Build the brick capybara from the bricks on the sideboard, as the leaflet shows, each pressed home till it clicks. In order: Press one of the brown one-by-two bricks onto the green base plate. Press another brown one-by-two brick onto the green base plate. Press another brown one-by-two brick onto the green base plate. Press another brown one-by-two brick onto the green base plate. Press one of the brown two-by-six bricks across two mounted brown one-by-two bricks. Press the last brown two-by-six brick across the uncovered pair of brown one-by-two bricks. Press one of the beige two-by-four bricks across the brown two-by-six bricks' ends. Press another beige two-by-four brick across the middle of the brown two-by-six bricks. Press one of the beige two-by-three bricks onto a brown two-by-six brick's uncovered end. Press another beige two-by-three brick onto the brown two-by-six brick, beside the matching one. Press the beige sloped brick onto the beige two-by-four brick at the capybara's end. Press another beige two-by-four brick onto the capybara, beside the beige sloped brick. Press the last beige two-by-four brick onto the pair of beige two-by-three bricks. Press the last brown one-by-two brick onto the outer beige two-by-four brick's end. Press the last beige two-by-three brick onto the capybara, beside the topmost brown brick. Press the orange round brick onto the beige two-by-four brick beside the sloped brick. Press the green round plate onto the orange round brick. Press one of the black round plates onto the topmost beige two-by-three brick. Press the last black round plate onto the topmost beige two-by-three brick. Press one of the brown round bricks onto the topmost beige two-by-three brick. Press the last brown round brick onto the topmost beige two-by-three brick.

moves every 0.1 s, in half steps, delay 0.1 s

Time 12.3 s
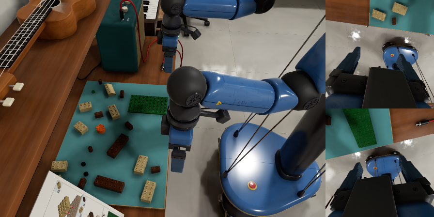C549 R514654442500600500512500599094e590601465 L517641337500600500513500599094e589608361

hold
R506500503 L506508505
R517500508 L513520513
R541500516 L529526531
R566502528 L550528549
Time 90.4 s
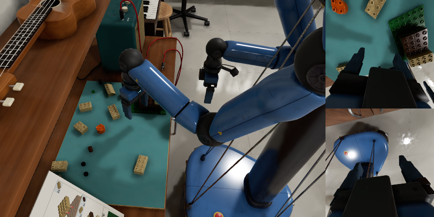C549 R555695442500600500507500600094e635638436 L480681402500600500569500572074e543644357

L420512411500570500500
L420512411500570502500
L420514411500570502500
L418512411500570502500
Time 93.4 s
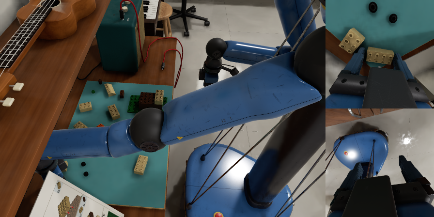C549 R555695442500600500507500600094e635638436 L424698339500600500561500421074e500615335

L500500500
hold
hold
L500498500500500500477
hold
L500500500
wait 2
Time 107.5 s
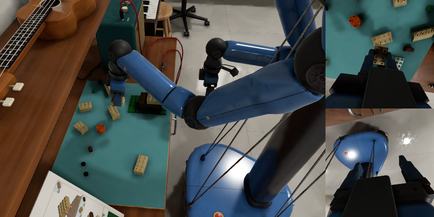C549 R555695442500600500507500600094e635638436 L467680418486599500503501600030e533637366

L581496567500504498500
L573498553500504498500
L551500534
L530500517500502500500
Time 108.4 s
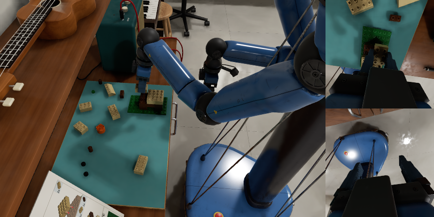C549 R555695442500600500507500600094e635638436 L486679433486599501507500600030e543639372

L500506500
L500512500500502500500
L500518498
L502522498
L502520500
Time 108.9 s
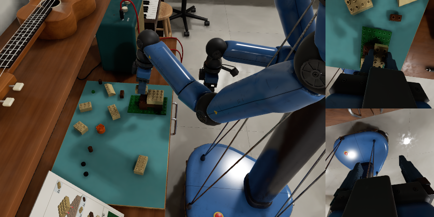C549 R555695442500600500507500600094e635638436 L486682433486599501508500600030e543639371

L502516500
L500510500
L500506500
L500504500
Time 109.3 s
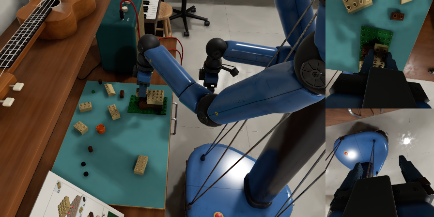C549 R555695442500600500507500600094e635638436 L486686433486599501508500600030e544639371

hold
hold
L500508500
L500516500
L500522500
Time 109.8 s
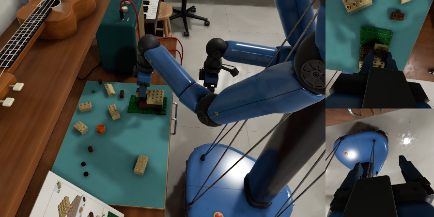C549 R555695442500600500507500600094e635637436 L486686433486599501508500600030e544639371

L500524500
L500522498
L500520498
L500512498
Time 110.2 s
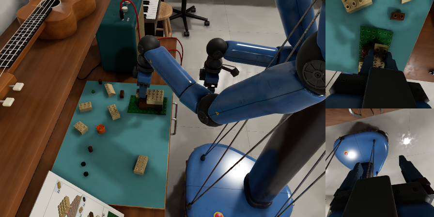C549 R555695442500600500507500600094e635637436 L486687433486599501508500600030e544639371

L500504498
L500502498
hold
L500502500
hold
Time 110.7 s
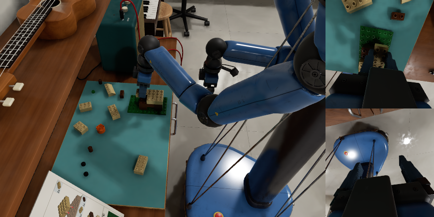C549 R555695442500600500507500600094e635638436 L486687433486599501508500600030e544640371

L500502500500500500515
L500500500
hold
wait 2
L500498500
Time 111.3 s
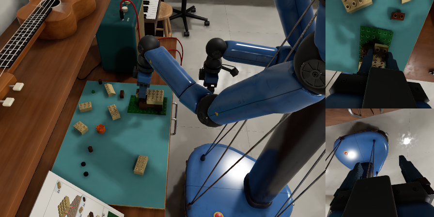C549 R555695442500600500507500600094e635638436 L487687433486599501508500600045e544640371

hold
hold
hold
L500480500
L498460498
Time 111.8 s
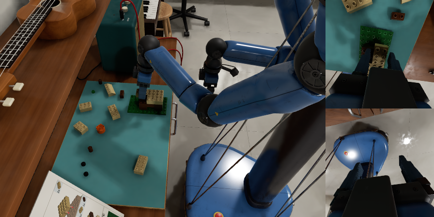C549 R555695442500600500507500600094e635638436 L486686433486599501508500600045e544640371

L493462495500496498500
L482474487500492498500
L461488476503484496500
L441500465503474494500
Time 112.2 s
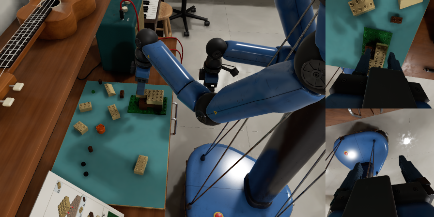C549 R555695442500600500507500600094e635638436 L484679432487599501505500600045e542639371

L426514454503466494500
L421524450501464494500
L424528452501466494500
L434528458503470496500
